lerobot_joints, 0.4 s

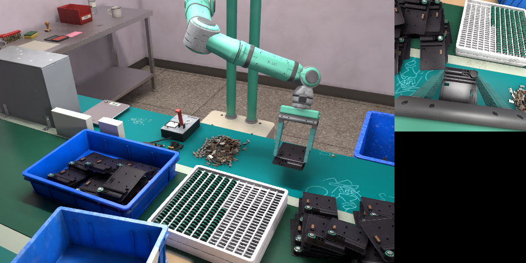R joints -23 91 -112 92 61 -83 121, 474 555 108, 53 2 -85, 3 -100 0, 93. Camera 1570 811 867, -75 -42 -51, -47 88 -4
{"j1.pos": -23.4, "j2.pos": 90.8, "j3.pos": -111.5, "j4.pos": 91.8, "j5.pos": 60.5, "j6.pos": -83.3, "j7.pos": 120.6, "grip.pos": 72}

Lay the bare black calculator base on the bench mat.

{"j1.pos": -29.6, "j2.pos": 86.9, "j3.pos": -112.8, "j4.pos": 92.4, "j5.pos": 58.8, "j6.pos": -86.1, "j7.pos": 127.9, "grip.pos": 65}
